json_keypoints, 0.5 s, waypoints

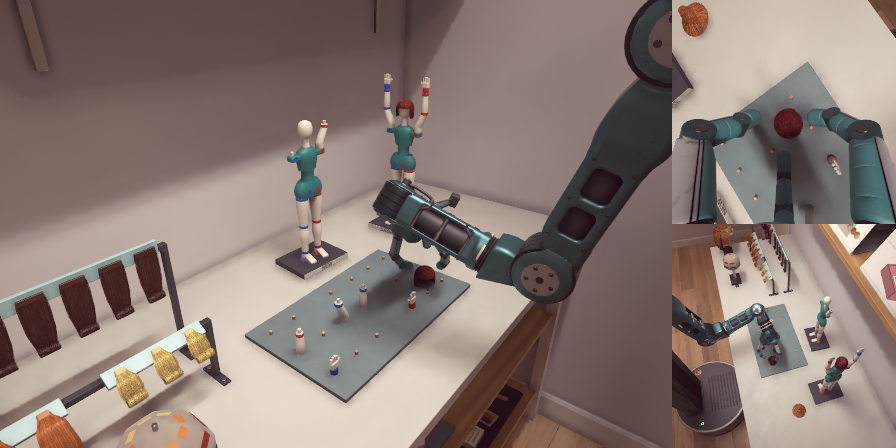R 449 -100 84, -3 -40 -92, -44 83 -35, 61, tips 0 -39 152, 34 19 152, -33 19 152. Base. Camera -10 674 596, 61 -66 -44, -74 -67 -2
{"arm": {"points": [453.3, -52.3, 193.7, 466.9, -134.0, 97.9, 431.6, -67.0, 69.8], "thumb": [0.0, -38.9, 151.8], "index": [33.6, 19.4, 152.3], "middle": [-33.2, 19.2, 152.1]}, "base": [0.0, 0.0, 0.000]}

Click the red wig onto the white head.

{"arm": {"points": [453.5, -52.3, 154.9, 467.2, -134.0, 59.1, 431.8, -66.8, 31.0], "thumb": [0.0, -39.0, 151.8], "index": [34.4, 19.8, 152.3], "middle": [-33.1, 19.2, 152.0]}}
